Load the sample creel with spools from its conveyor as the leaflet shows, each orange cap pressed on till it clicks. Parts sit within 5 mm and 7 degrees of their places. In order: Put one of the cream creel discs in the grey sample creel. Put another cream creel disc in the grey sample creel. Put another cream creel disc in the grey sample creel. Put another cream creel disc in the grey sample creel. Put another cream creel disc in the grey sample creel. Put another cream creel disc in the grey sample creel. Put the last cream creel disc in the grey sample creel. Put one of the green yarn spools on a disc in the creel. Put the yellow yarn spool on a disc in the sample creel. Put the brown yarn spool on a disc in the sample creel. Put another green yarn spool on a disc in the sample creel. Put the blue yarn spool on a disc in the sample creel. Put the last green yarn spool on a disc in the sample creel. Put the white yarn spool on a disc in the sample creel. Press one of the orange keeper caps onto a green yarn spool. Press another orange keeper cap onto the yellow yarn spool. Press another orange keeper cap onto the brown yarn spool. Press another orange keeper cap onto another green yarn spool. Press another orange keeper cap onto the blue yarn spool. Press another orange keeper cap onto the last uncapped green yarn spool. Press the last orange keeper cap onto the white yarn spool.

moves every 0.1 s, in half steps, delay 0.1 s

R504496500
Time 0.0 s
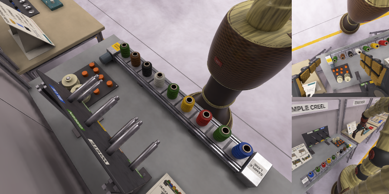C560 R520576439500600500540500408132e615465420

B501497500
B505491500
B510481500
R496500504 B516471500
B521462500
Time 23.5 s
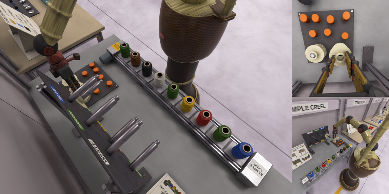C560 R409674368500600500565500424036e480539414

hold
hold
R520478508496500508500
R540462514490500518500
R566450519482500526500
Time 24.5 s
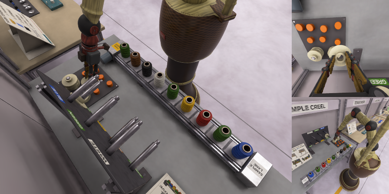C560 R433662372471593479565503424036e498511421

R592468497476494528500
R596464489476494528500
R594462483476494530500
R590462475478494530500
R584462467478496530500
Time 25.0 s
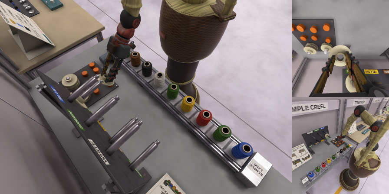C560 R457654370450577459568505426036e515502423

R578458459478496530500
R573456451476498530500
R567454443474498530500
R561454435472498528500
R553452429472498526500
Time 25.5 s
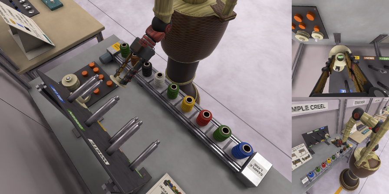C560 R476643358434552445567507426036e530504415

R545452422470500524500
R537452422468500522500
R529460432472500518500
R519468448478500514500
R508482472
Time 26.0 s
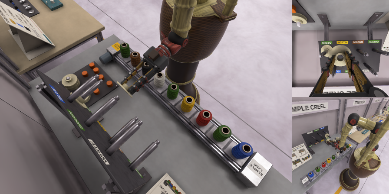C560 R485633340427525436566502425036e542512404

Re496508466
R502496502498500500500
Re496506476
R502496502
hold
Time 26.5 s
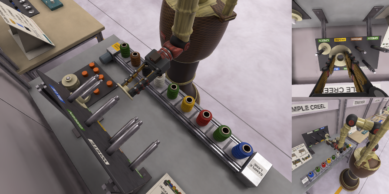C560 R486632337426521436566500425036e543514400

hold
hold
hold
R498496502500500502500
hold
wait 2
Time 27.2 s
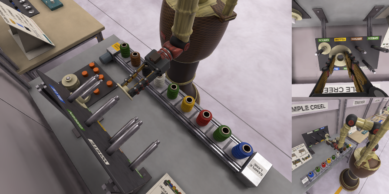C560 R486632337426520436566501425036e543514399

hold
R486500490
R470504476
R464506472
R470504476
R474502480
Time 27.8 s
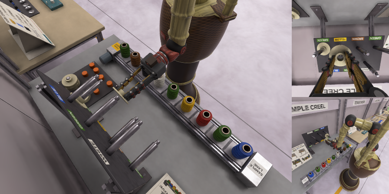C560 R481633333426520436565501424036e540517398

R474502480
R466506474
R456510464
R444510453
R441512451
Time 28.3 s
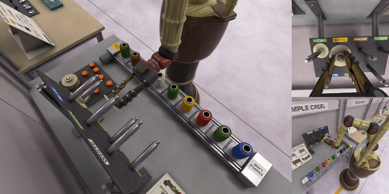C560 R472635325426520436566501424036e535521396

R443512451
R446510457
R462506470
R476500482500500498516
R492496494
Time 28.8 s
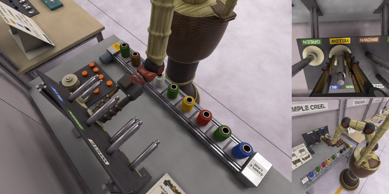C560 R458640313426520436565501424036e527528393

hold
hold
R500498502
hold
hold
